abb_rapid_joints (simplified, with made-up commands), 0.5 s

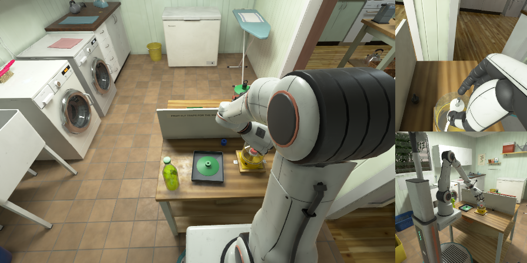R joints -4 10 128 -73 67 148, 526 -149 188, 39 -18 -90, -44 -90 -1, 24, tips 22 35 177, 22 99 178, 9 61 104, -14 58 93, -31 55 84. Torso joints 526. Base. Camera 20 153 827, 67 -3 -74, -4 -100 0
MoveAbsJ [-3.5,10.1,127.6,-73.1,66.9,147.6], v10, fine, tool0;
g_MoveTo 23.8;
Set_thumb [21.7,34.9,177.1];
Set_index [21.9,98.8,178.4];
Set_middle [8.6,61.0,104.3];
Set_ring [-14.2,57.9,92.9];
Set_little [-30.6,55.5,84.3];
Set_torso [526.4];
Set_base [0.0,0.0,0.0];

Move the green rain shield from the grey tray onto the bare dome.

MoveAbsJ [-12.0,6.7,122.7,-68.4,81.9,139.4], v200, fine, tool0;
g_MoveTo 23.2;
Set_thumb [21.6,35.0,177.1];
Set_index [20.9,97.8,178.4];
Set_middle [8.7,61.7,105.9];
Set_ring [-14.2,57.1,93.6];
Set_little [-30.4,56.2,83.7];
